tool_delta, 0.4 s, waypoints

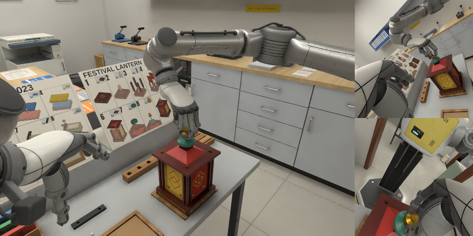R 17 342 593, 0 100 0, 57 0 -82, 17, tips 16 35 133, 26 69 135, 6 68 134, -11 43 69. L -165 280 312, 8 94 33, -22 34 -91, 104, tips 9 10 133, 25 -112 135, 6 -113 135, -11 -113 131. Base. Camera 584, -1 45 89, 100 2 0

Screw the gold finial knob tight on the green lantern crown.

R500500499500501560485t502527489i498485495m500487495r500501495 L500499500500500501500t500500500m500500500r500500500 B500500500
